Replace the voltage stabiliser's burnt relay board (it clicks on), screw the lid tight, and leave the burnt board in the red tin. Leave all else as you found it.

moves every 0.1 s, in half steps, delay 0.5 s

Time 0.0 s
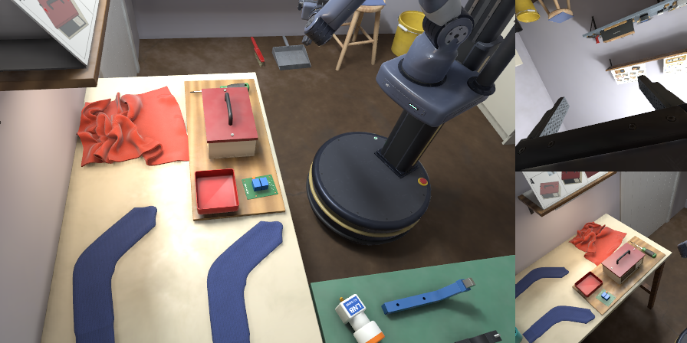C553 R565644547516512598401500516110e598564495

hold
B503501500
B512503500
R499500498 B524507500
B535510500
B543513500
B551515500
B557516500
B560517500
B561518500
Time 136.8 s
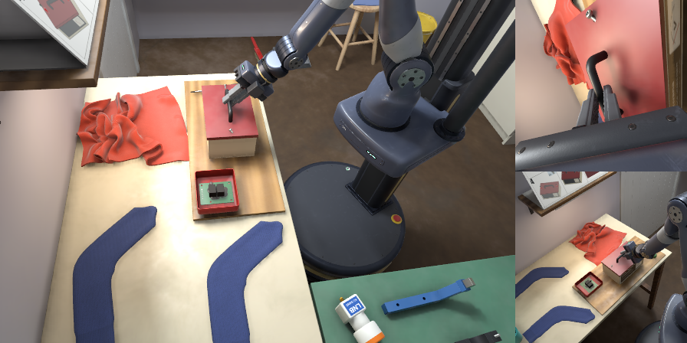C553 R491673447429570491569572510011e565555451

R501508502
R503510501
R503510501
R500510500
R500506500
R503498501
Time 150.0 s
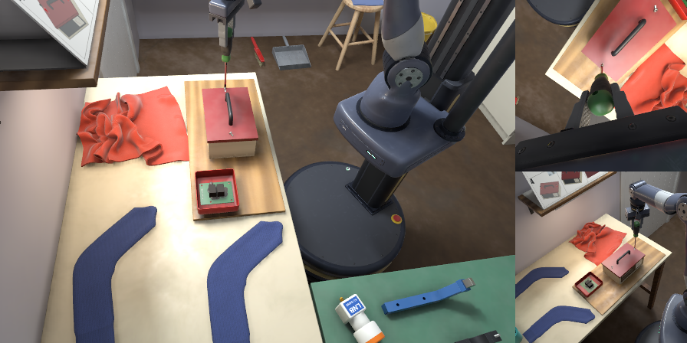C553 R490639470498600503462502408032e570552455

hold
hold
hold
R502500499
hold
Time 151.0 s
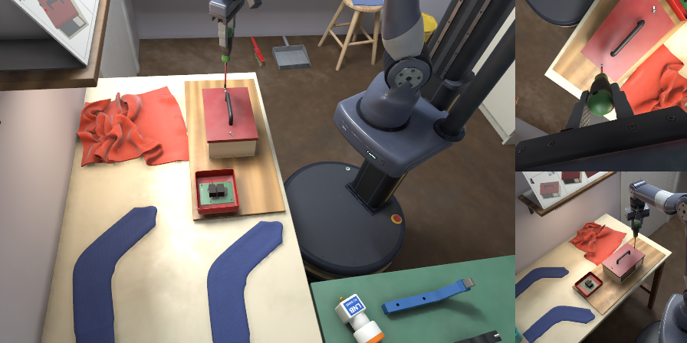C553 R490638470498600502462501408032e570552455

hold
R502500499
R501500497
R502502496
hold
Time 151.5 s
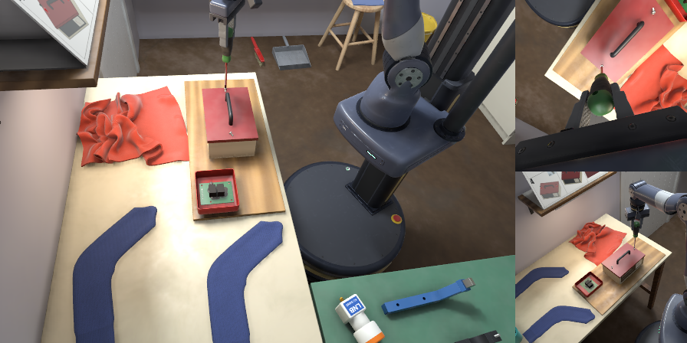C553 R490638469498600502462501408032e570552455

hold
hold
hold
R501500497
hold
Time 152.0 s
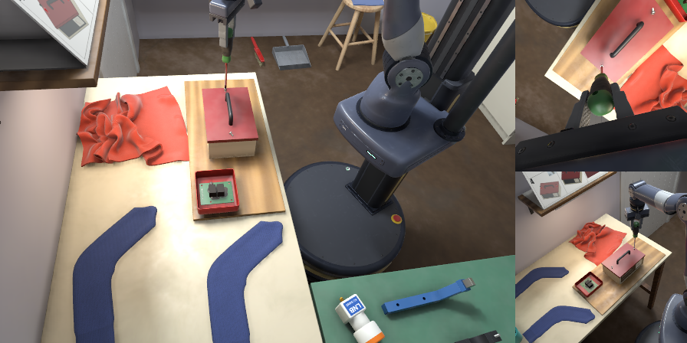C553 R490638469498600502462501408032e571552455

R501500497
R501500497
hold
hold
hold
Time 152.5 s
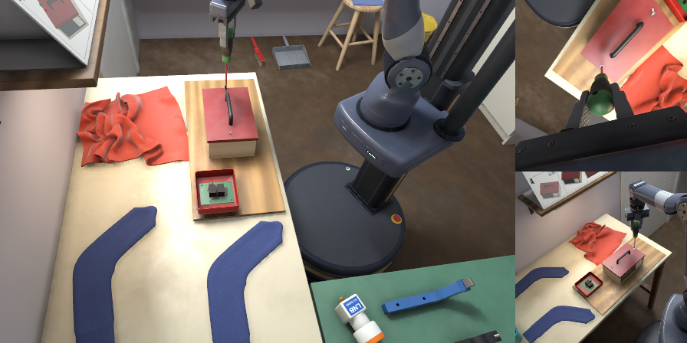C553 R490638469498600502462501408032e570552455

hold
hold
hold
R503500501
R503502501
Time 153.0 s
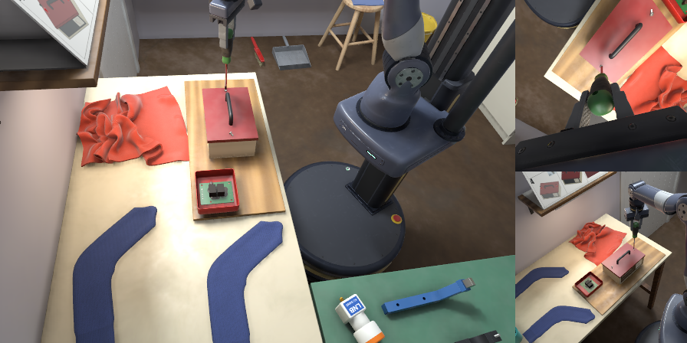C553 R490638468498600502462501408032e570552455

R501504502
hold
R499500503
hold
R500498504
R500498504
R500498504
hold
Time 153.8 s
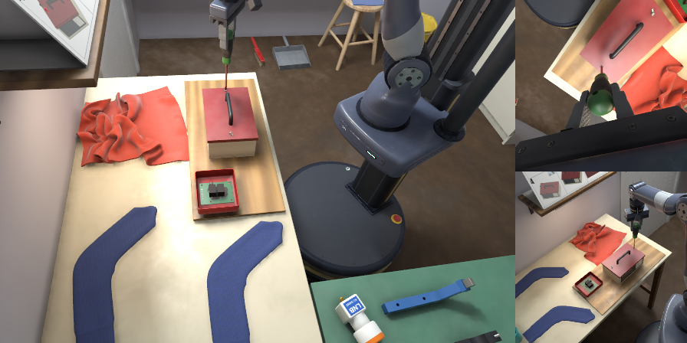C553 R490639469498600502462501408032e570552455

R502498503
hold
R501500502
hold
hold
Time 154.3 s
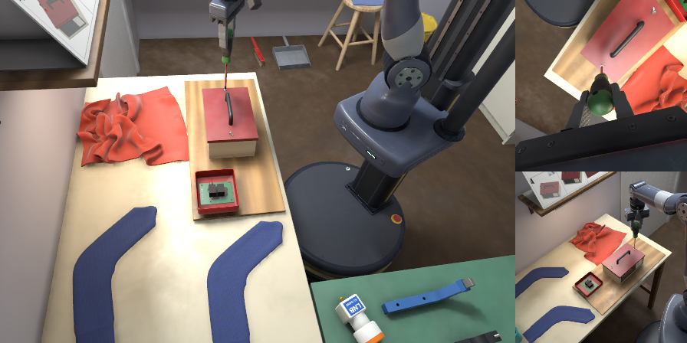C553 R490639470498600502462501408032e570552455

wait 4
R501500502
hold
hold
R499502505499500498500
R499504510496508498500
R500506507497548499500
R501508502502590499500
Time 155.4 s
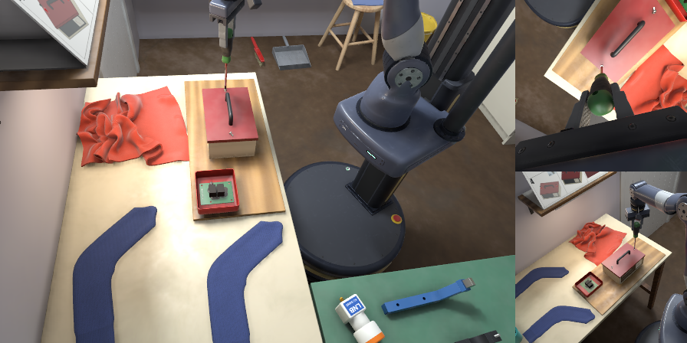C553 R490639470498600501462501408032e570552456

R502508499503610498500
R502510499503614498500
R502506499501612497500
R502506499501614497500
R502506499501616497500
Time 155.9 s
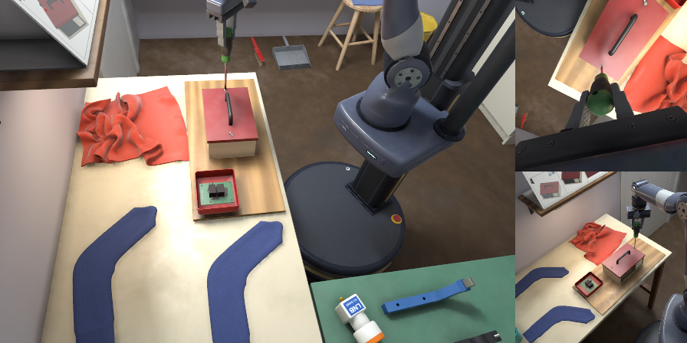C553 R490639471499600499433498426032e569553457

R501506497501614497500
R501506497501616497500
R499506498501614497500
R499506498501612497500
R500506500501614497500
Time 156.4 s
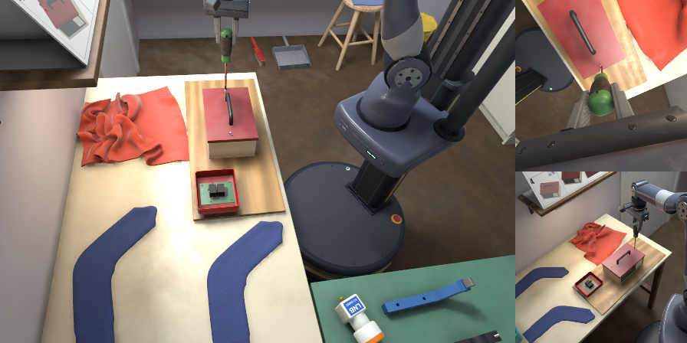C553 R490639471499600499403499524032e569553457

R500506500502614499500
R500506500500616500500
R500506500500616500500
R498506501500614500500
R498506501502612499500
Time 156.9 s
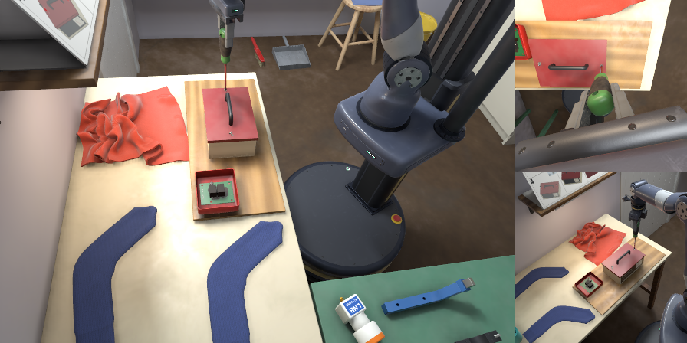C553 R489640470499600499476501597032e568553457

R498506501502614499500
R501506502500614500500
R501506502500616500500
R501506502502614499500
R501508502502606499500
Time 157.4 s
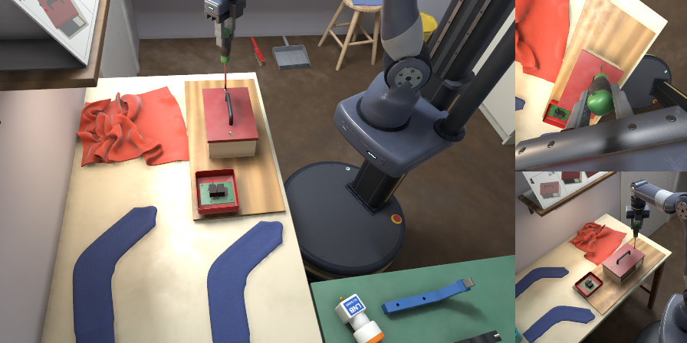C553 R489640471499600499574502567032e568554457

R501506502503568501500
R501506502501524502500
hold
hold
R500498500
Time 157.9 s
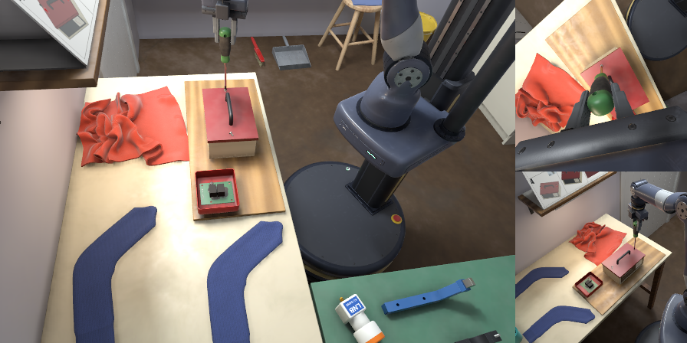C553 R489640471499600499595501468032e568554457

R500490500503492501500
R499490498501452502500
R499494498501410502500
R499498498500392500500
R501498497498388501500
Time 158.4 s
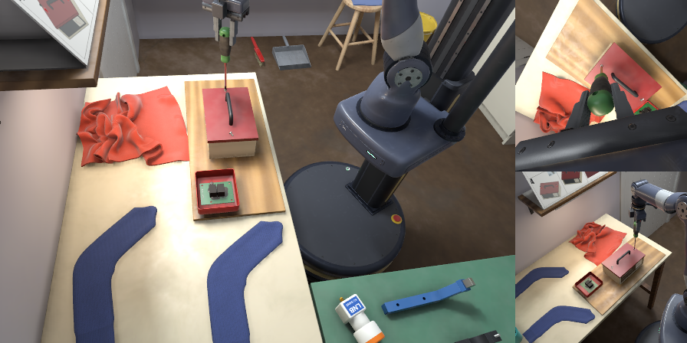C553 R489639471499600498591500458032e568553457

R501498497498388501500
R502498499499388503500
R503500498500388500500
R504498500500386500500
R502498499498386501500
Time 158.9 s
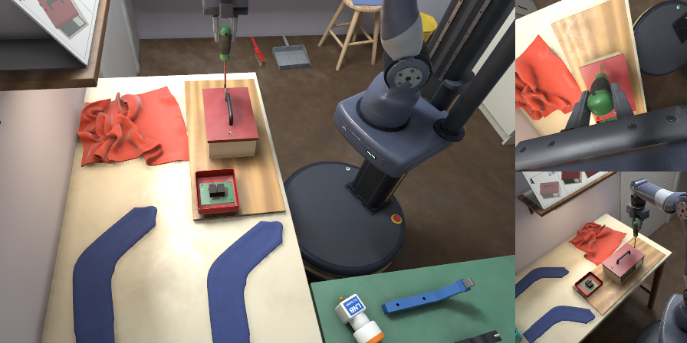C553 R489638471499600499594502535032e568553457

R502498499498388501500
R504500500501386502500
R504498500501386502500
R504498500498388501500
R503500501498388501500
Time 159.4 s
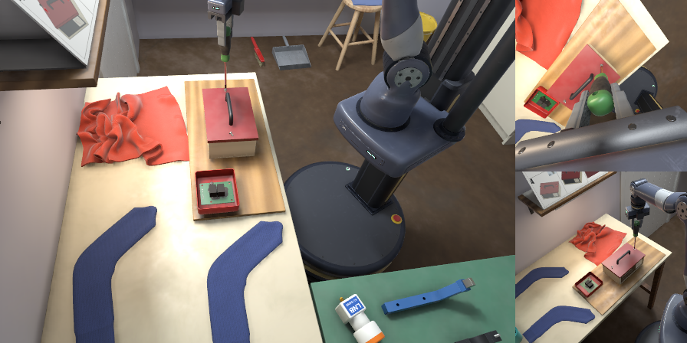C553 R489638471499600498514502599032e568553457

R504500502501386502500
R504498502501386502500
R501498502498386501500
R501500502498388501500
R501500502499386503500
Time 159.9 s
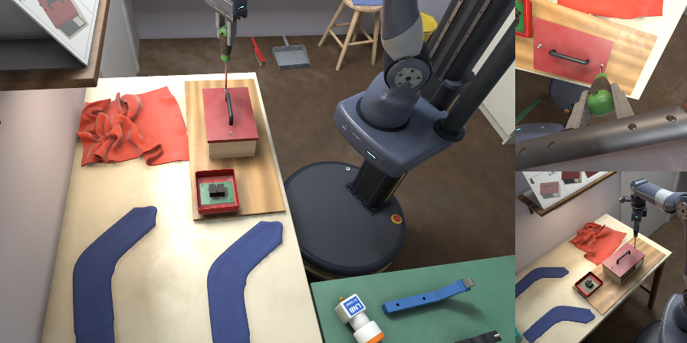C553 R490638470499600498419501559032e569553456

R501500502499386503500
R501502502501388502500
R499502503501396502500
R500504500500434500500
R500508500500484500500
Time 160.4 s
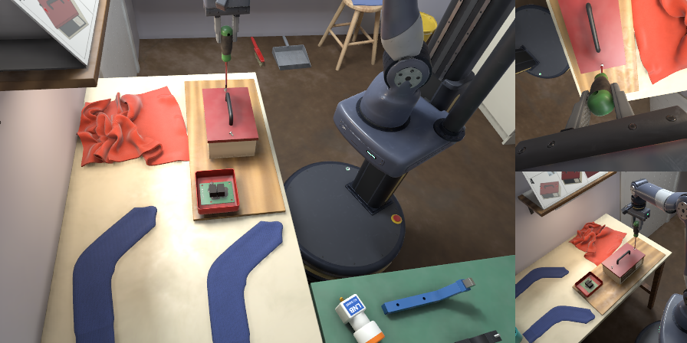C553 R490638471499600499410499456032e569553456

R502508499500544500500
R503510498500592500500
R503510498499612498500
R502510496499616498500
R502510499501618497500
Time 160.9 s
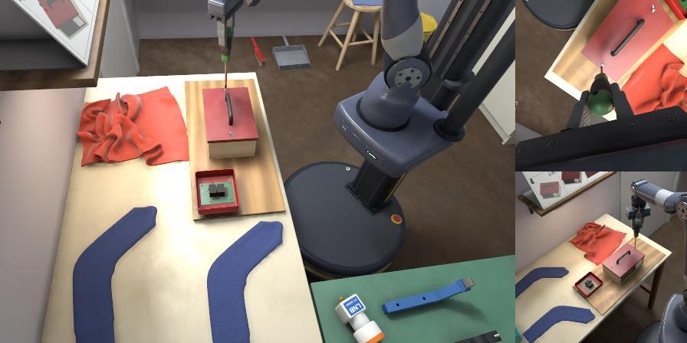C553 R490639471499600500460499408032e569553457

R502506499501614497500
R502506499501616497500
R501506497501616497500
R501506497499616498500
R499506498499616498500
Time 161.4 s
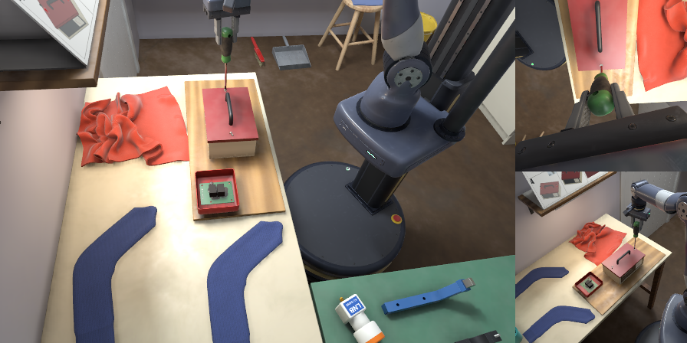C553 R490639471498600499402498482032e569553456

R499506498499616498500
R499506498499616498500
R500506500500614500500
R498506501500614500500
R498504501500616500500
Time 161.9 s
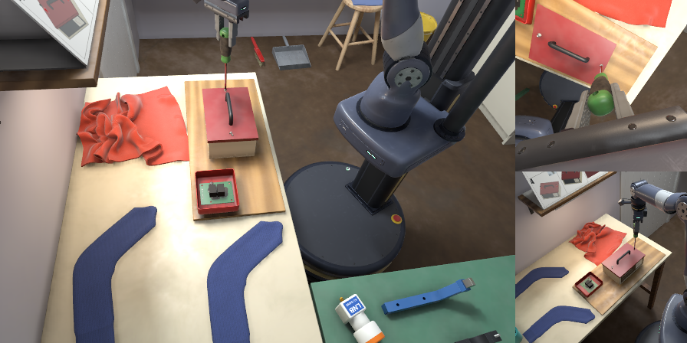C553 R490639471499600499437500578032e568553456

R498504501500616500500
R499504503500614500500
R499506503500616500500
R499506503500616500500
R499504503503614501500
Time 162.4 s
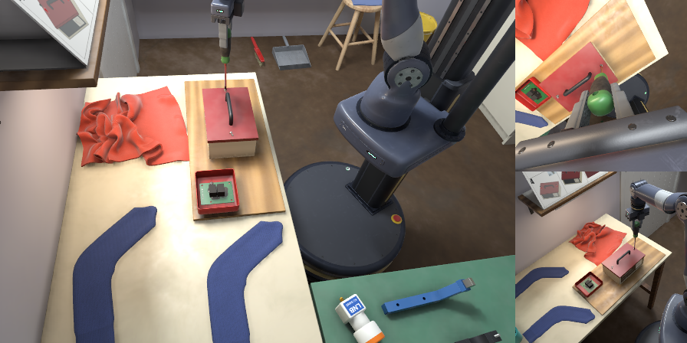C553 R489640471499600499540501592032e568554457

R501504502503614501500
R502504503503608501500
R500504504501568502500
R499506503501526502500
hold
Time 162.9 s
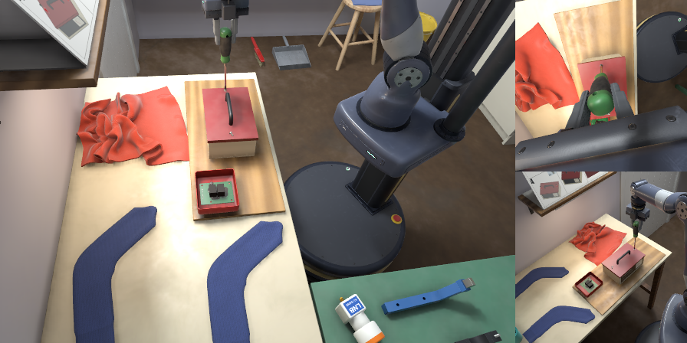C553 R489640471499600498600501509032e568554457

hold
R501496502
R500490500503492501500
R500490500501452502500
R500494500501410502500
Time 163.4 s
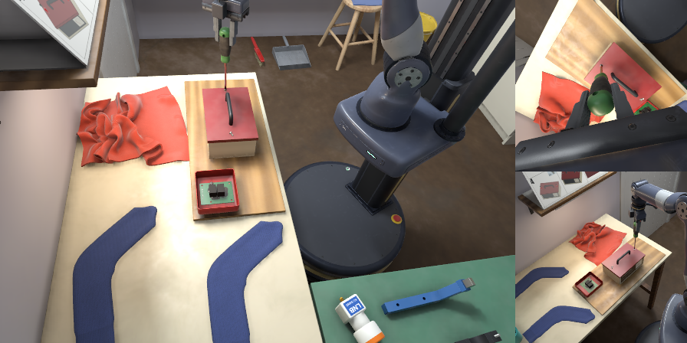C553 R489640471499600498591500458032e568553457

R500498500501392502500
R501500497500388500500
R502498496498386501500
R501498497498386501500
R502498499500386500500
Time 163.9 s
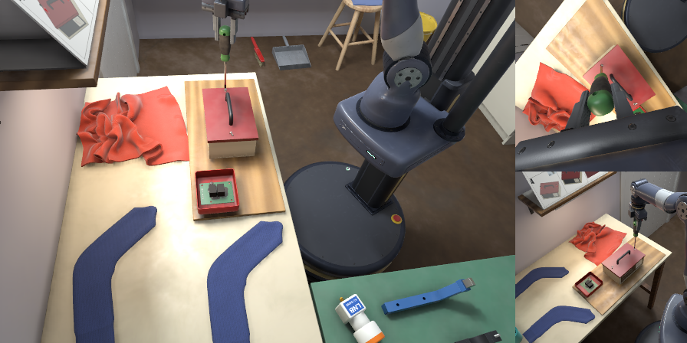C553 R489638471498600499600502493032e569553457

R503500498500388500500
R503498498499388503500
R503498501499388503500
R503498501500386500500
R503500501500386500500
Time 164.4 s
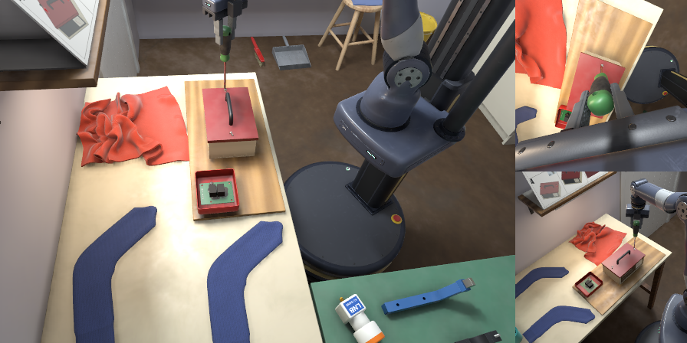C553 R489638471499600499554502584032e568553457

R503500501501386502500
R504498500499386503500
R504498500498388501500
R504500502500388500500
R502500503501386502500
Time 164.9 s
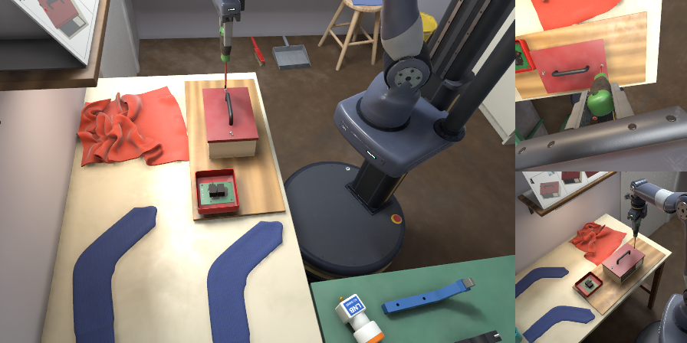C553 R489638470499600499451501587032e568553456

R501498502499388503500
R501498502498386501500
R501500502500386500500
R499502503501388502500
R501504502499396503500
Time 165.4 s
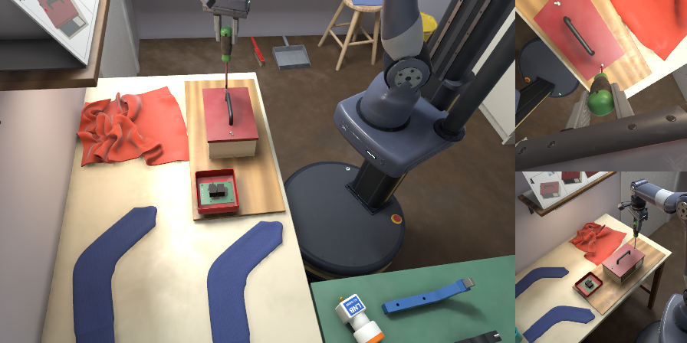C553 R490639471499600499400499498032e569553456

R501506502498434501500
R502506499500484500500
R502508499499544498500
R502508499499592498500
R501508497500612500500
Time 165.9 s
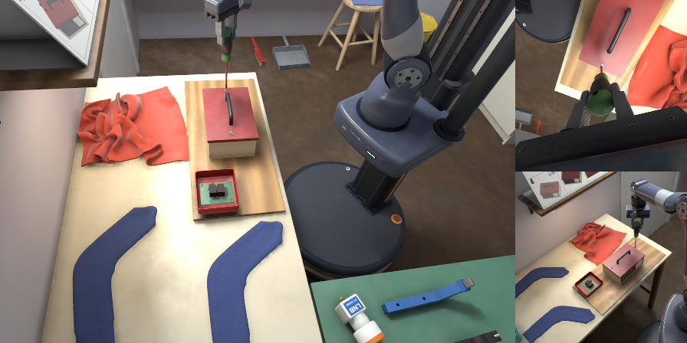C553 R490639471499600500452499412032e569553457

R502508496502616499500
R501508497500614500500
R499510498500616500500
R499508498499618498500
R499508498502616499500
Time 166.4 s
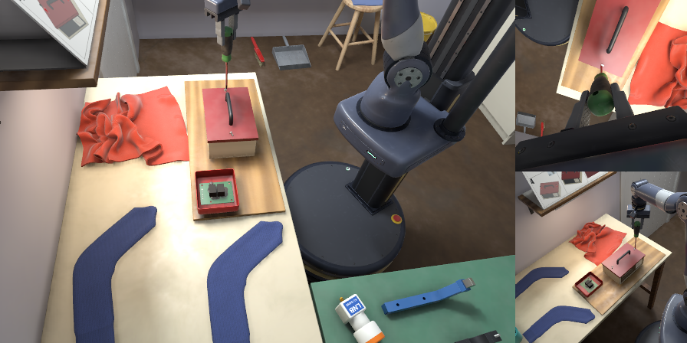C553 R490639471499600499418499443032e569553457

R499510498502614499500
R498508501502616499500
R498508501500618500500
R498510501502618499500
R498508501502616499500
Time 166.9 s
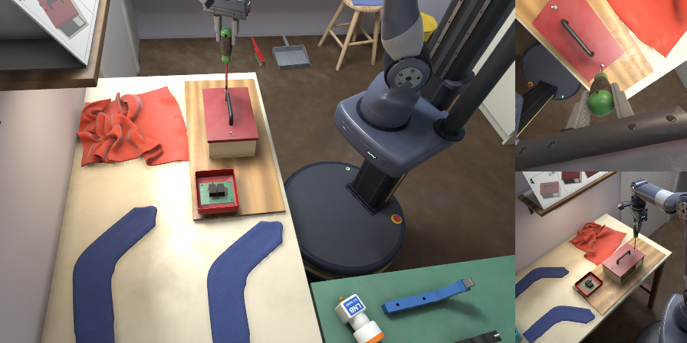C553 R490639470499600499410500544032e569553456

R499508503502614499500
R499508503502616499500
R499510503501618497500
R499510503501616497500
R502508503501616497500
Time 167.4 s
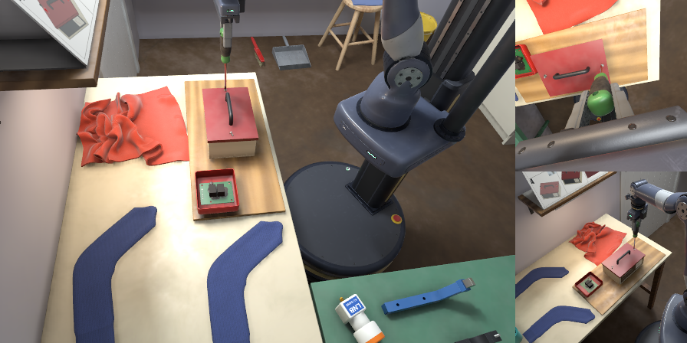C553 R489639470499600498497502600032e568553456

R502508503501614497500
R502510503501616497500
R504510502501618497500
R504508502501608497500
R503508501501568497500
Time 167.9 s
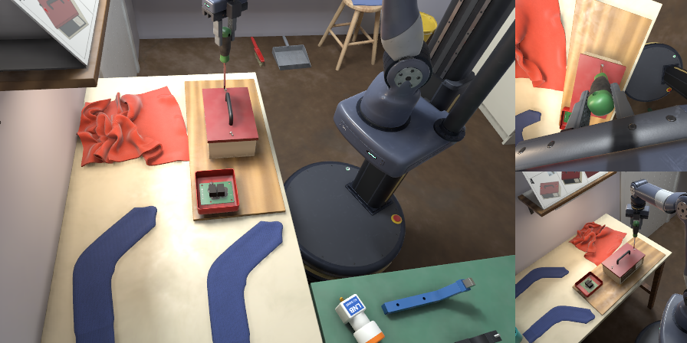C553 R489639471498600498587502550032e568553457

hold
R502510499500506500500
hold
R503508501
hold
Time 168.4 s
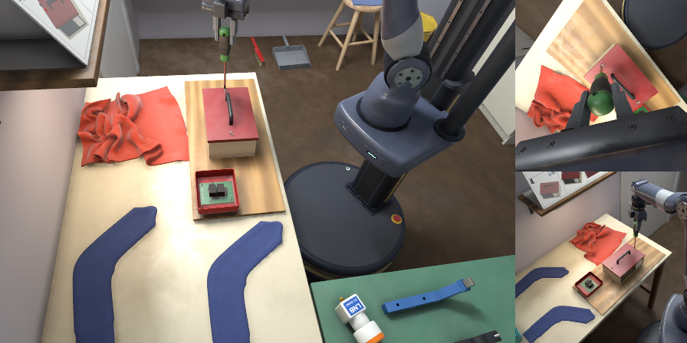C553 R489639471498600499592501460032e568553457

R502498499
R502488499501496497500
R502482499500466500500
R502482499501432502500
R503488498501408502500
R503494498500396500500
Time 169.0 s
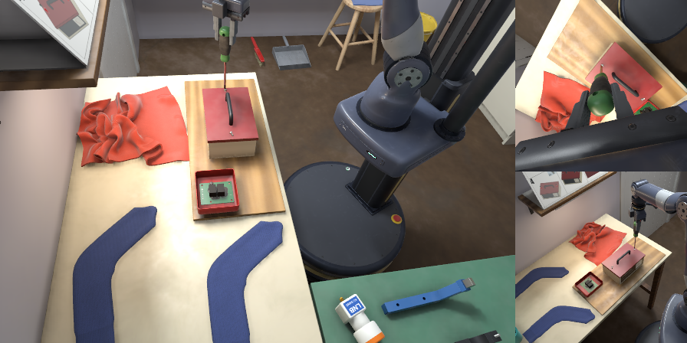C553 R489639471498600499591501458032e569553457

R503498498500392500500
R503498498500392500500
R503498498500392500500
R503498498500392500500
R503500498500392500500
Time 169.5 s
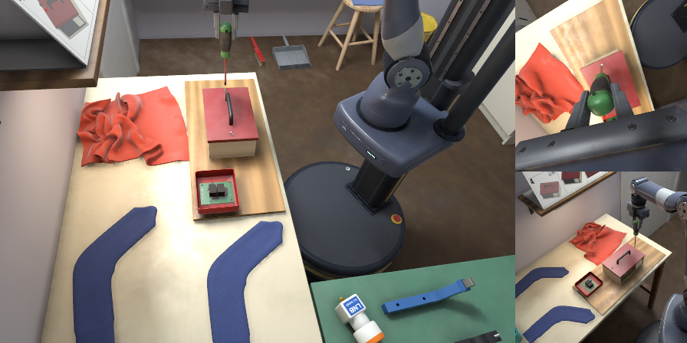C553 R490636471498600499597502523032e570553456

R506500499500392500500
R504498500500390500500
R503498498501392502500
R503500498501392502500
R505500497502392499500
